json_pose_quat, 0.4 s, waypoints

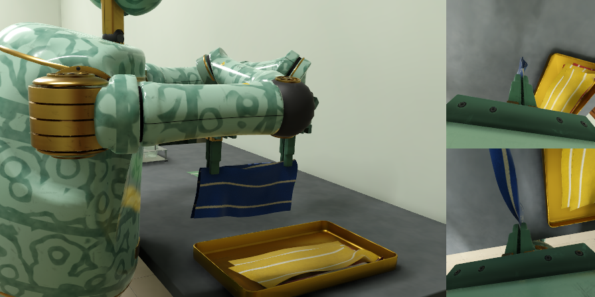R 307 124 155, -2 0 -100, 43 -90 -1, 2. L 482 207 154, -1 2 -100, 44 -90 -2, 2. Base. Camera 263 -877 400, 6 98 -20, 100 -6 3
{"right": {"position": [0.307, 0.124, 0.155], "rotation": [0.002, -0.975, -0.221, 0.009], "gripper": 0.002}, "left": {"position": [0.482, 0.207, 0.154], "rotation": [0.008, -0.974, -0.224, 0.001], "gripper": 0.002}, "base": [0.000, 0.000, 0.000]}

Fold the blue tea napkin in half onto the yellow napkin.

{"right": {"position": [0.307, 0.125, 0.155], "rotation": [0.004, -0.976, -0.216, 0.005], "gripper": 0.004}, "left": {"rotation": [0.010, -0.974, -0.225, 0.000], "gripper": 0.003}, "base": [0.020, -0.067, 0.000]}
